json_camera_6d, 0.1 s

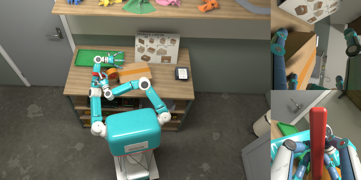R -296 -128 1755, -43 -79 43, 90 -41 15, 27, tips 0 -17 121, 24 0 122, 0 23 121, -18 0 123. L -125 -267 1896, 95 -3 31, 2 -99 -16, 126, tips 0 72 124, 73 0 123, 0 -68 126, -73 0 123. Base. Camera 1642, 0 -54 -84
{"right": {"position": [-0.296, -0.128, 1.755], "rotation": [-0.057, -0.456, -0.888, 0.901, -0.406, 0.151], "gripper": 0.027, "thumb": [0.000, -0.017, 0.121], "index": [0.024, 0.000, 0.122], "middle": [0.000, 0.023, 0.121], "ring": [-0.018, 0.000, 0.123]}, "left": {"position": [-0.125, -0.267, 1.896], "rotation": [-0.309, -0.161, 0.937, 0.025, -0.987, -0.161], "gripper": 0.126, "thumb": [0.000, 0.072, 0.124], "index": [0.073, 0.000, 0.123], "middle": [0.000, -0.068, 0.126], "ring": [-0.073, 0.000, 0.123]}, "base": [0.000, 0.000, 0.000]}

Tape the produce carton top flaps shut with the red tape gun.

{"right": {"position": [-0.293, -0.132, 1.754], "rotation": [-0.092, -0.449, -0.889, 0.904, -0.412, 0.115], "gripper": 0.012, "thumb": [-0.001, 0.007, 0.106], "index": [-0.017, 0.002, 0.089], "middle": [-0.004, -0.018, 0.086], "ring": [0.021, 0.002, 0.088]}, "left": {"position": [-0.123, -0.263, 1.906], "rotation": [-0.321, -0.176, 0.931, 0.034, -0.984, -0.174], "gripper": 0.126, "thumb": [0.000, 0.073, 0.124], "index": [0.072, 0.000, 0.123], "middle": [0.000, -0.101, 0.104], "ring": [-0.073, 0.000, 0.124]}, "base": [0.000, 0.000, 0.000]}
